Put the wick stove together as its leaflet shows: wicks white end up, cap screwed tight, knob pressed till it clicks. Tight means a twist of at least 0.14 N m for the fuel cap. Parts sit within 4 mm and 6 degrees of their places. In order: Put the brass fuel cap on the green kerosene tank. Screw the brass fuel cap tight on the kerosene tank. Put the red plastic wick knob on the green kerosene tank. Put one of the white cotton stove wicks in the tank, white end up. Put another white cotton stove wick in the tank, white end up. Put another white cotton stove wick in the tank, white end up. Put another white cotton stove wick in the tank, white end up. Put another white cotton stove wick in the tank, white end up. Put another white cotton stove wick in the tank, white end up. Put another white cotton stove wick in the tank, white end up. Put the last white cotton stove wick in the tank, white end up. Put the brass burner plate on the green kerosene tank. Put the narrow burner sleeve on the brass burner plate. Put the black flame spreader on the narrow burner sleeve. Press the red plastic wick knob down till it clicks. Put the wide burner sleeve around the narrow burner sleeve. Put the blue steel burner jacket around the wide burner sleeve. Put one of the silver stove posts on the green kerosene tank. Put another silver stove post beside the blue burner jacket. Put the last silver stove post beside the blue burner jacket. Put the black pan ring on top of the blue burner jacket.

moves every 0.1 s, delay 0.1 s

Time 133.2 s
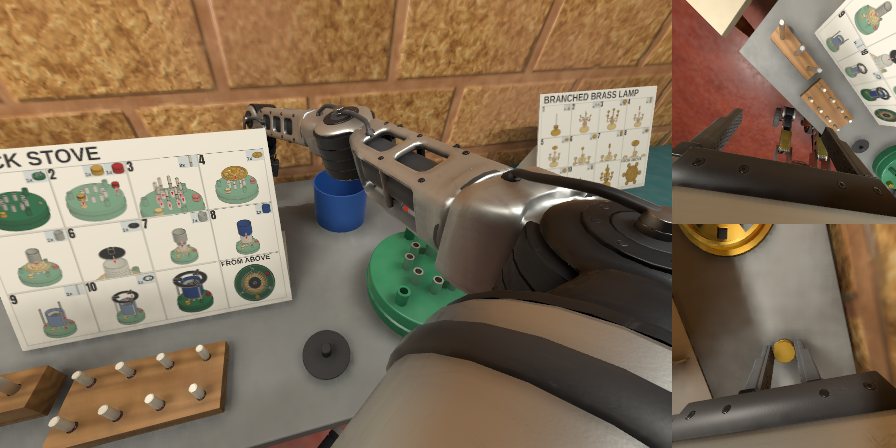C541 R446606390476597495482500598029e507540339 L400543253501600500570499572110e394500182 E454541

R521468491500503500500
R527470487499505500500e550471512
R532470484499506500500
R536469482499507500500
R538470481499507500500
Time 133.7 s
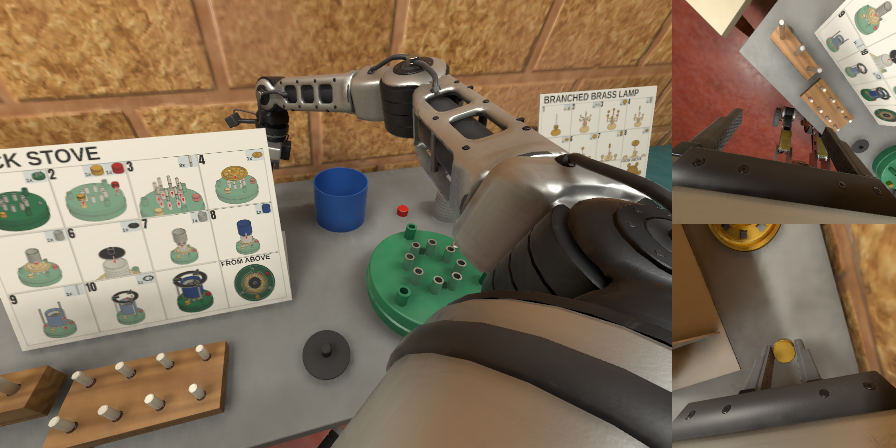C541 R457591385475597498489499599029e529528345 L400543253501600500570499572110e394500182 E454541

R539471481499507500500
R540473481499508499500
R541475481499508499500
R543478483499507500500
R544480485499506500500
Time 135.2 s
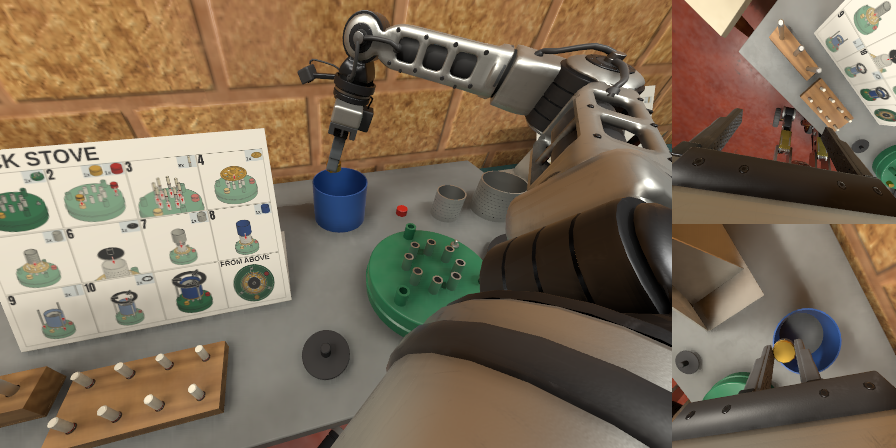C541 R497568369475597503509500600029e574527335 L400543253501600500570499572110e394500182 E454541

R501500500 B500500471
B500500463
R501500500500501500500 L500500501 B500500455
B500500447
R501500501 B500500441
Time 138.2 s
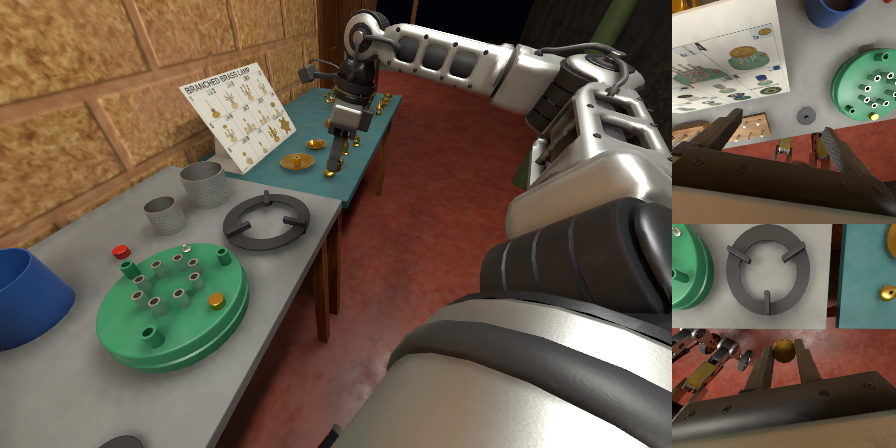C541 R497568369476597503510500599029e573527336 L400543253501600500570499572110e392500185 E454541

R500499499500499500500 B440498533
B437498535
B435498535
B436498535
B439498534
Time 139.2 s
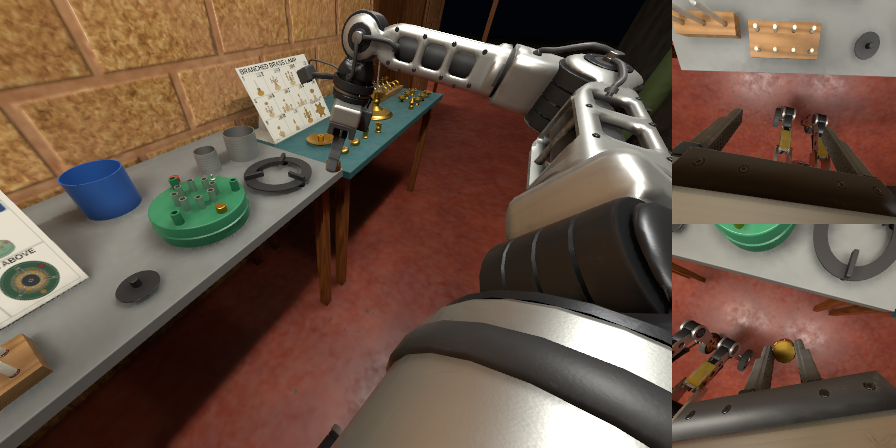C541 R497567369475597503509500600029e574527335 L400543253501600501570499572110e394500182 E454541

B490500506
R500501501 B502500506
B514500516
B526501532
B537502546
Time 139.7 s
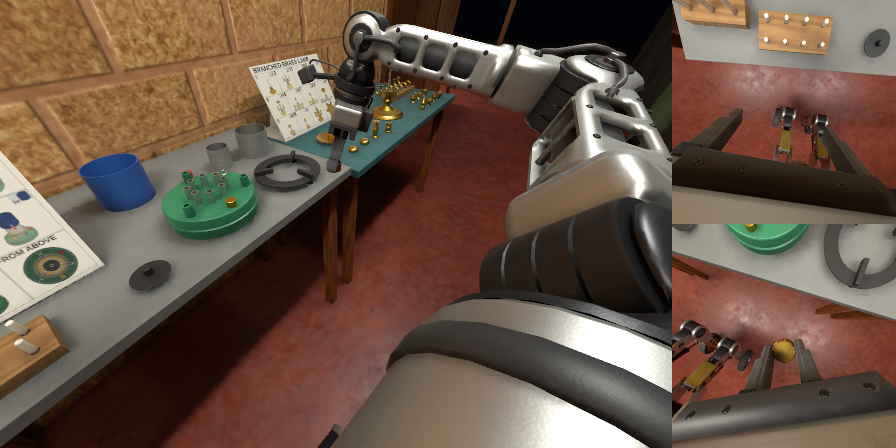C541 R497567369475597503509500600029e574527335 L400543253501600500570499572110e394500182 E454541

R497500500 B545502557
B551503564
L500500499 B554503569
R499500500 L499500499 B555503569
B552503566
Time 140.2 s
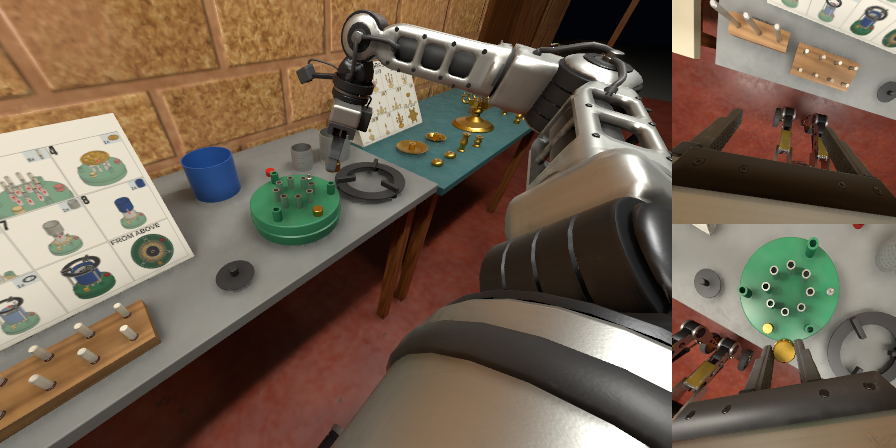C541 R497568369476597502509500600029e574527335 L400543253501600500570499572110e394500182 E454541

B547503559
B539503550
B529502538
R502499499 B518501523
L502499500
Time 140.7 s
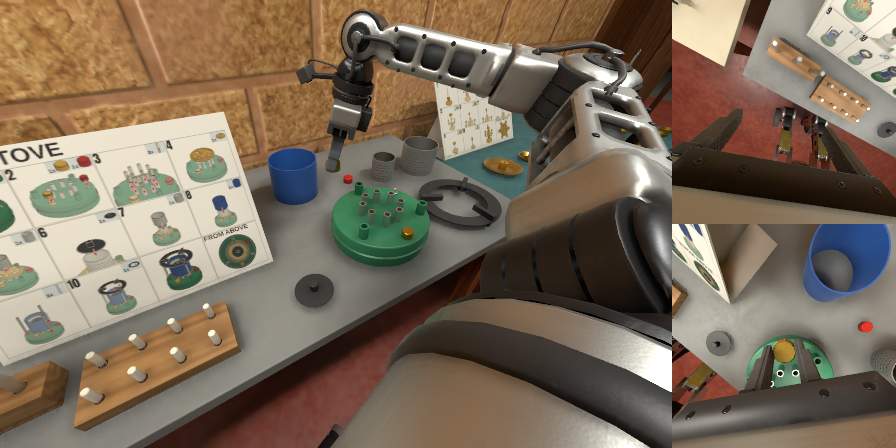C541 R497568369476597502509500600029e574527335 L400543253501600500570499572110e395500182 E454541

R503499500
hold
hold
hold
hold
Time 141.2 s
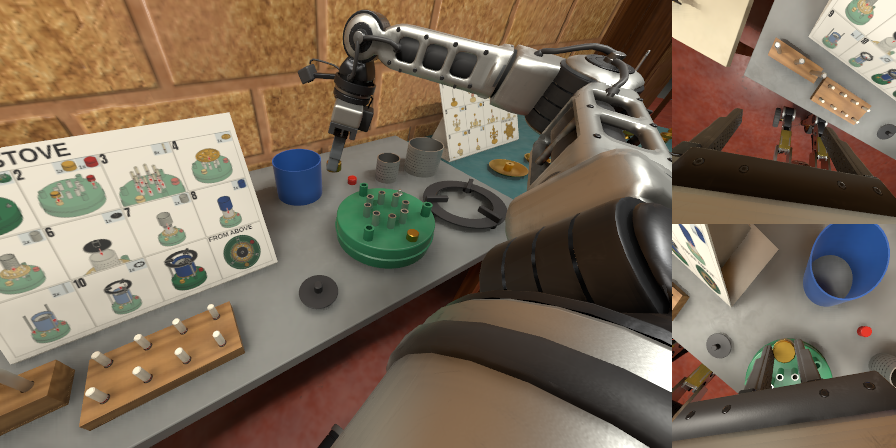C541 R498567369475597502509500600029e574527335 L400543253501600500570499572110e394500182 E454541

R501499499
R508495494
R517491488
R526499482
R533511477
R537516474
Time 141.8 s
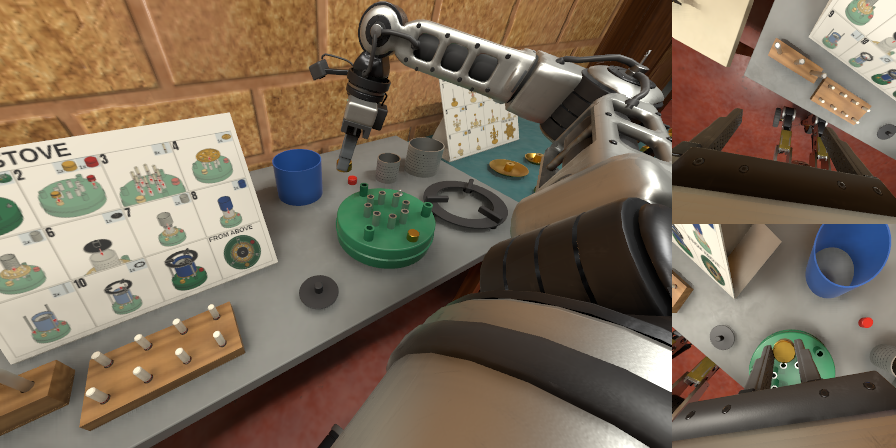C541 R505566364475597503509499600029e580531331 L400543253501600500570499572110e394500182 E454541

R537517473
R536517474
R536517475e524530465
R536517475e522531461
R533517476e518528460
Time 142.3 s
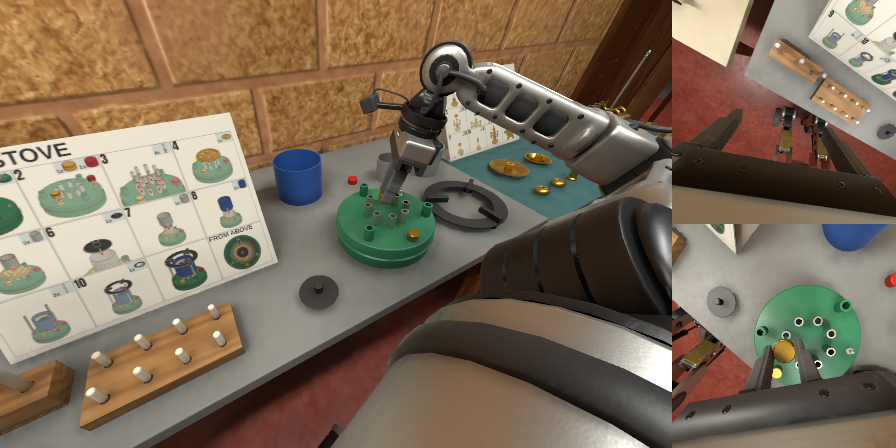C541 R527576349475597503510499600029e599550309 L400543253501600500570499572110e394500182 E454541

R525516481
R515513489
R508509495
R503504498
hold
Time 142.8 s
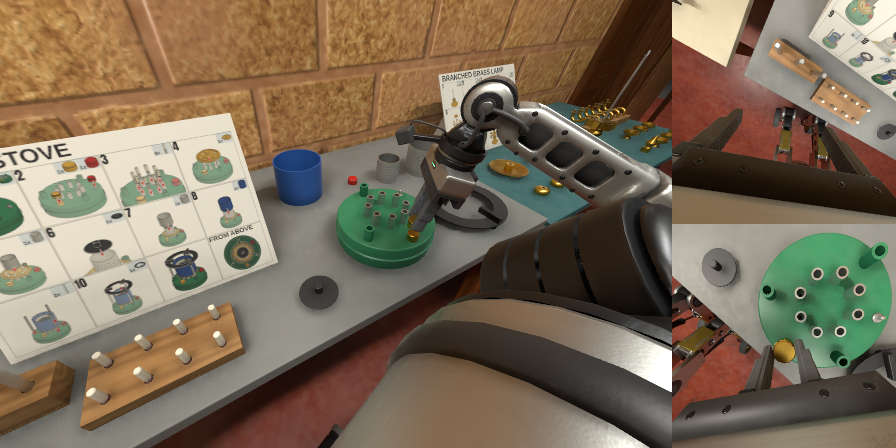C541 R537583341476597503509500600029e603556298 L400543253501600500570499572110e394500182 E454541

hold
hold
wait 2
R501504501
R501509501
R500510501
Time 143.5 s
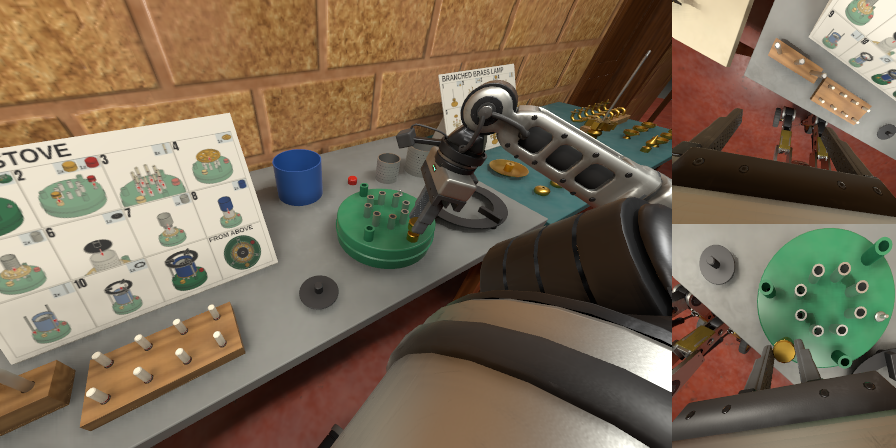C541 R537585342476597502510500600029e603556297 L400543253501600500570499572110e394500182 E454541

R500508500
R500507500
R500506500
R500509500
R500511500499500500500
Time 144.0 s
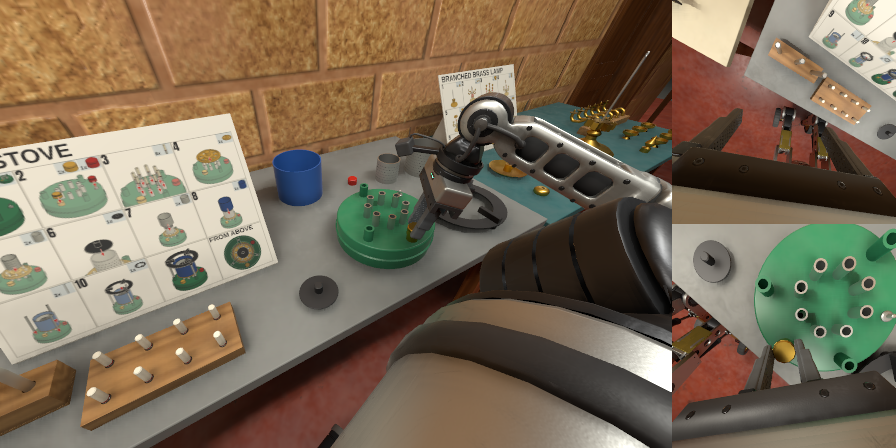C541 R537588342475597503509499600029e604556296 L400543253501600500570499572110e394500183 E454541

R500512500
R501508499e499505499
Re500504498
hold
hold
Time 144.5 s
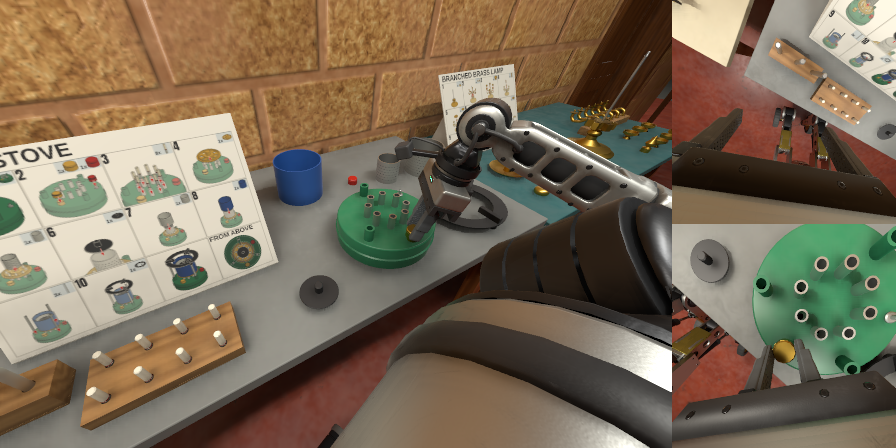C541 R537589342475597503509499600029e604557296 L400543253501600500570499572110e394500183 E454541

hold
R501508499499507499500
R501508499499516499500
R501508500499524499500e501504494
R501508499498531500500e501505493
R501508499498534500500e501503495
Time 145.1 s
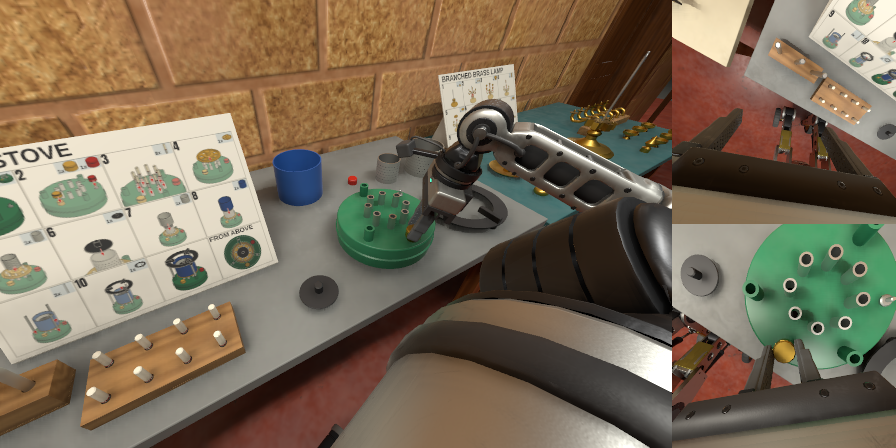C541 R537589343476597509530499595029e604557294 L400543253501600500570499572110e394500183 E454541

R501508499498534499500e500501499
R501508499498534500500e500499500
R501508499498534500500e499499503
R501508499498534500500e497500507
R501508498498535500500e497497510
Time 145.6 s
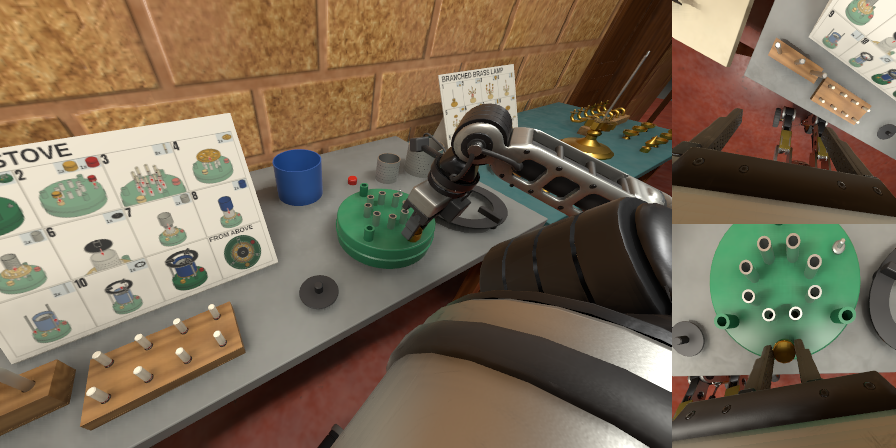C541 R537589343485596522582499558029e604558294 L400543253501600500570499572110e394500183 E454541

R501508498497535500500e497495513
R501508498497534500500e497489515
R500508498498534500500e498485516
R500508498498534501500e495484517
R500508498498534501500e496482517
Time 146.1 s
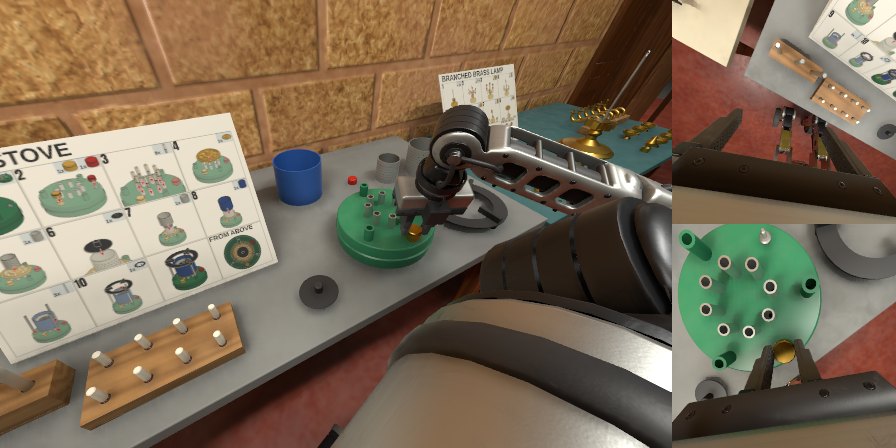C541 R538589343501596527600499496029e602553302 L400543253501600500570499572110e394500183 E454541

R500508498498535501500
R500508498498535501500
R500508498498534501500
R499508498498534502500
R499508498498533502500
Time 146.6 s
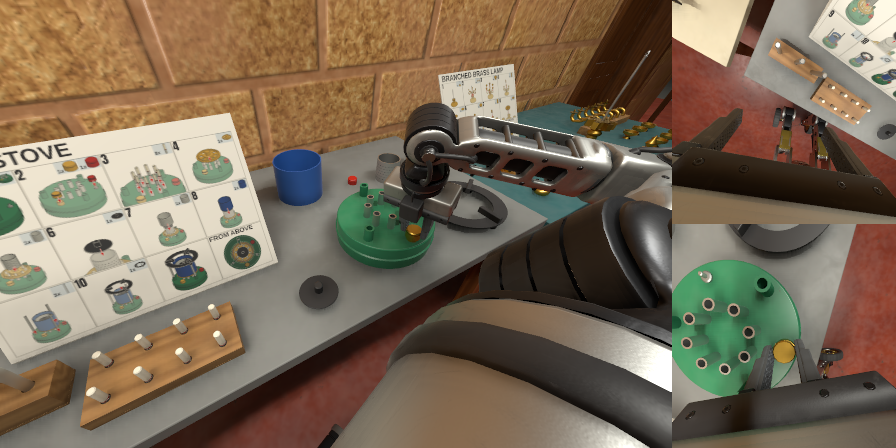C541 R538589343517596521577500437029e598545312 L400543253501600500570499572110e394500183 E454541

R499508499498527501500
R499507499499519501500
R499507499499511501500
hold
hold
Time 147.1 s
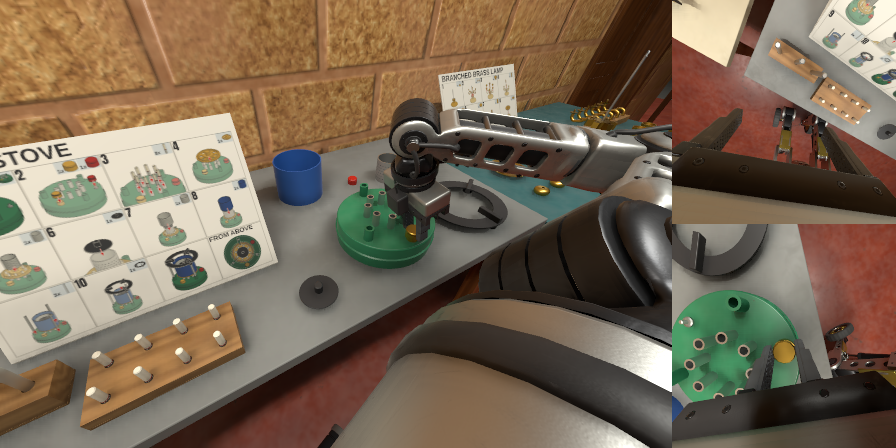C541 R538589343523597512543500410029e595542317 L400543253501600500570499572110e394500183 E454541

R499507499499500501512
hold
R499507500
hold
R500499500500500502500
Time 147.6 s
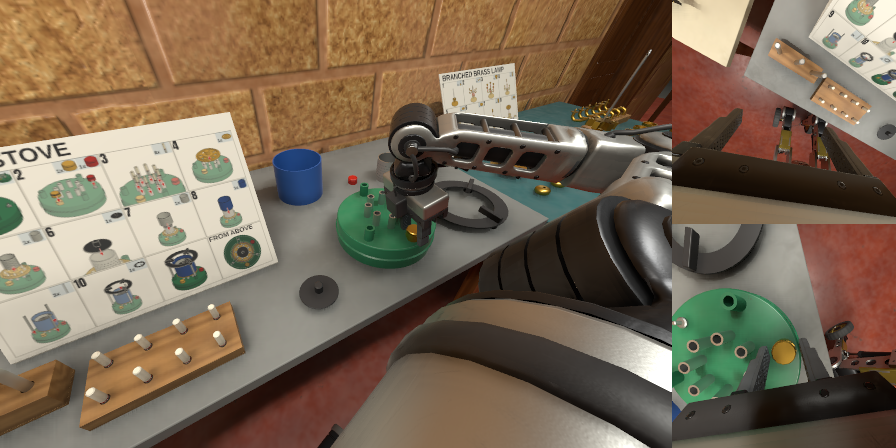C541 R538591342523597511543500410041e595542317 L400543253501600500570499572110e394500182 E454541

R499498500497500507500
R499498499494500512500
R499501500493500514500
R499504500494498514500
R500503500496489509500
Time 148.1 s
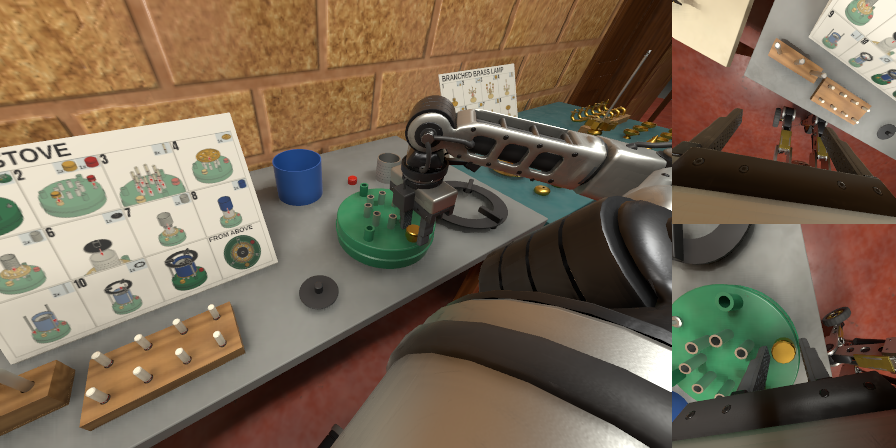C541 R538591342505600502544500410041e600547309 L400543253501600500570499572110e394500182 E454541

R500501500498477503500
R500500500500464500500e500500500
R500500500501454500500
R500500499500449500500e500500500
R500500499500448499500
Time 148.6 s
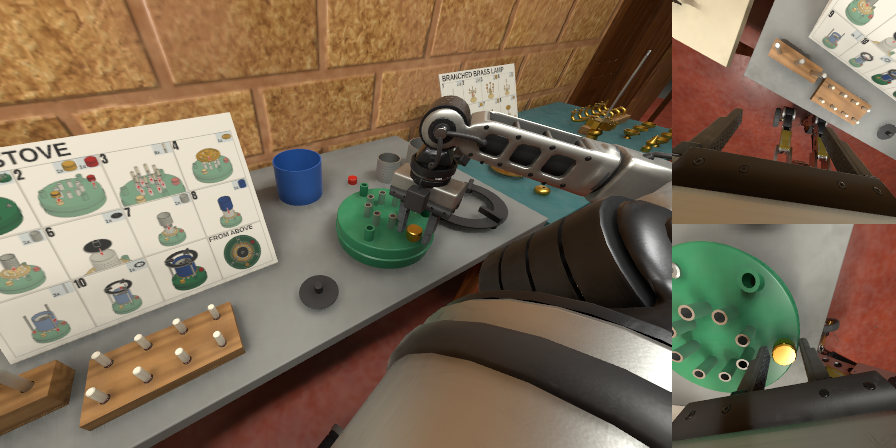C541 R538591342499600500588500452041e600547307 L400543253501600500570499572110e394500182 E454541

R500501500501448500500e500499500
R500501500500448500500
R500500500500449500500e500500500
R500500500500449500500
R500500500500448500500e500501500
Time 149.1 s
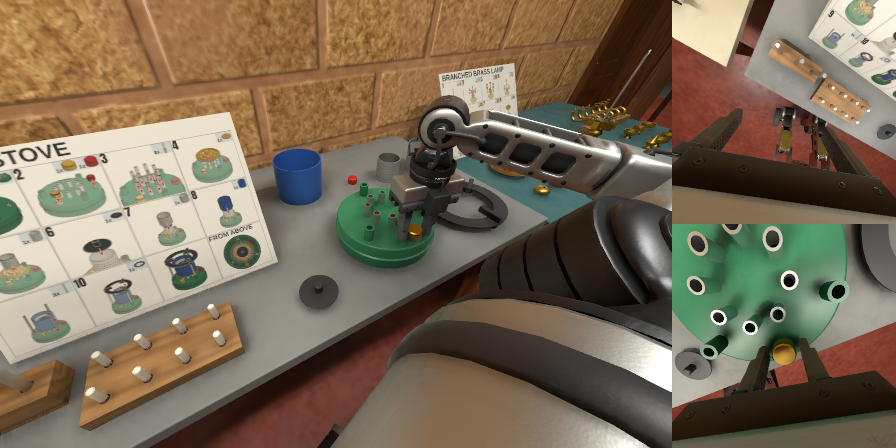C541 R538592342500600500592500538041e600547308 L400543253501600500570499572110e394500182 E454541

R500500500500448500500
R500500501500448501500
R500500500500448501500e502500498
R500500500501449500500
R500500500501449500500e501500499
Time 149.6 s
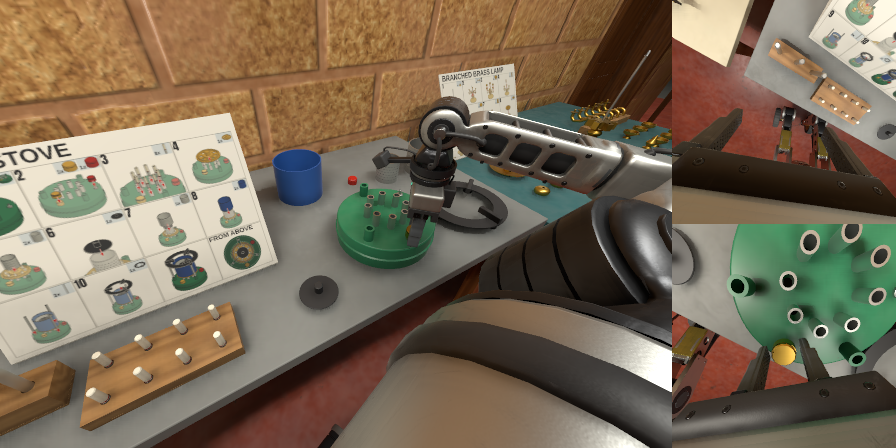C541 R538592342500600500518500598041e601546307 L400543253501600500570499572110e394500182 E454541

R500500500500448500500
R500500500500448500500e500500500
R500500500500448500500
R500500500500448500500e500500500
R500500500500449500500
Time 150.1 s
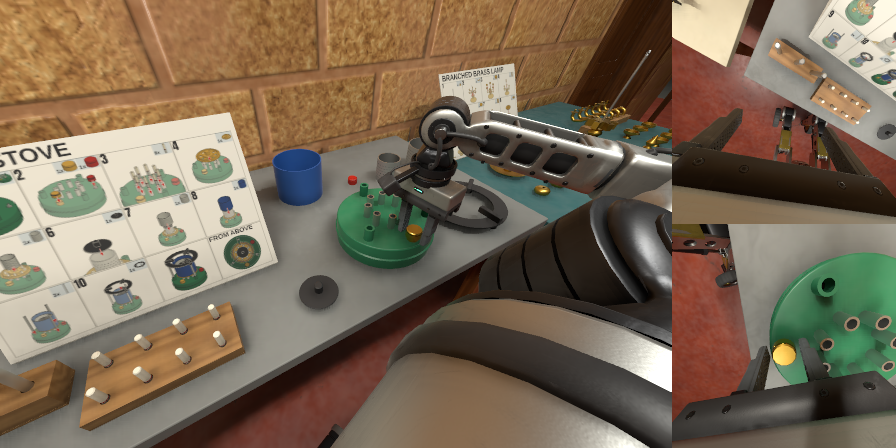C541 R538591342500600500428500569041e601545307 L400543253501600500570499572110e394500182 E454541

R500500500500449500500e499500501
R500500500500448500500
R500500500500448500500
R500501500500448500500e499500501
R500501500500450500500
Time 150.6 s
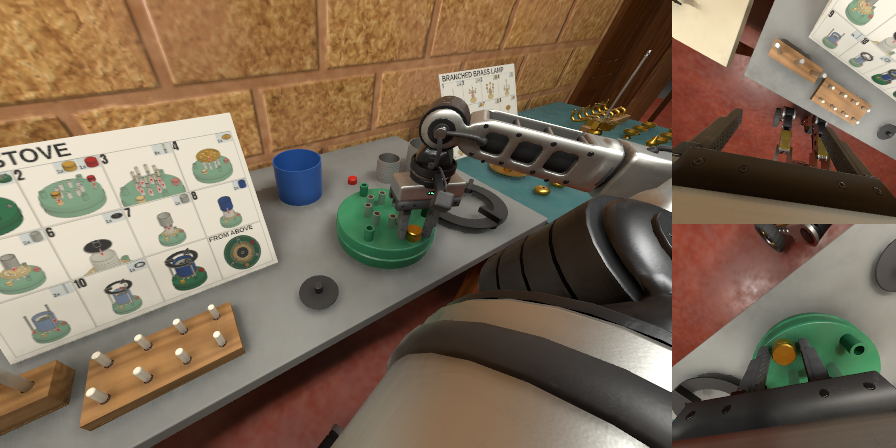C541 R538592342500600500405500468041e601545308 L400543253501600500570499572110e394500182 E454541

R500500500501460500500
R500499500501471500500
R500500500500484500500
Re500503500
R500500500
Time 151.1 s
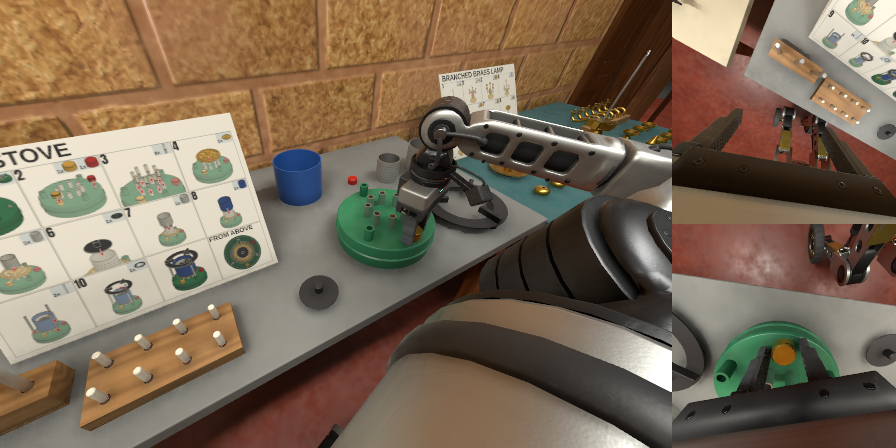C541 R538592342500600500437500422041e601545308 L400543253501600500570499572110e394500182 E454541

hold
hold
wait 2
R501500499
hold
R500500500
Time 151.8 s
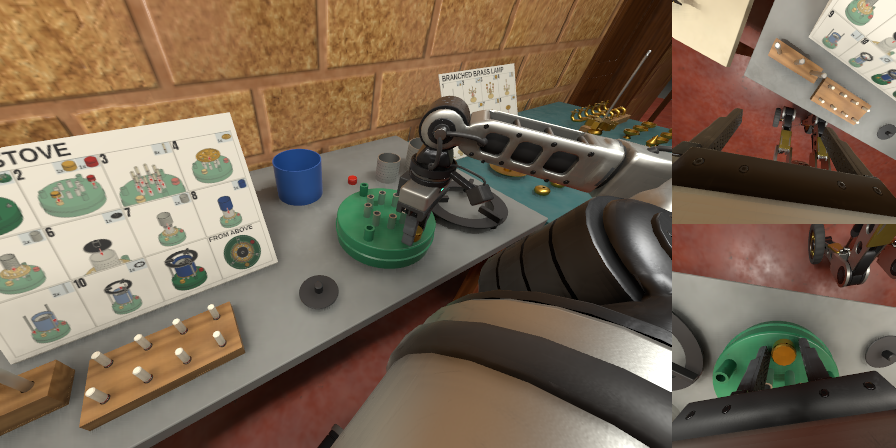C541 R538591342500600500437500423041e601545307 L400543253501600500570499572110e394500182 E454541

hold
hold
R500500500500500500480
hold
hold
hold
